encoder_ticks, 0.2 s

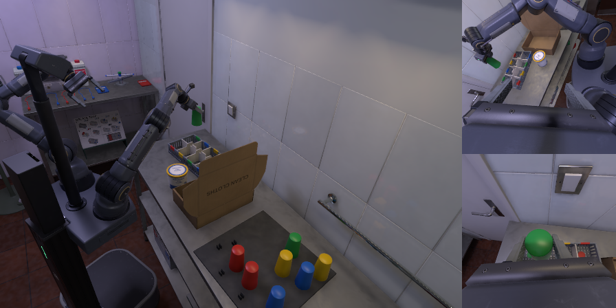R joints -14 52 24 49 113 -60 48, 738 -67 1211, 70 -9 -71, -14 -99 0, 53. L joints -37 -32 -12 100 8 83 106, 257 176 1370, 32 -68 -66, -92 -5 -40, 110. Torso joints 588. Base. Camera -419 -1129 1982, 68 47 -57, 60 -80 6
1893,2637,2318,2609,3330,1370,2600,53,1625,1685,1909,3189,2134,2988,3251,110,588,0,0,2048

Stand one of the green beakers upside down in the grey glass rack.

1869,2707,2308,2581,3304,1403,2623,50,1625,1685,1909,3189,2134,2988,3250,110,588,0,0,2048
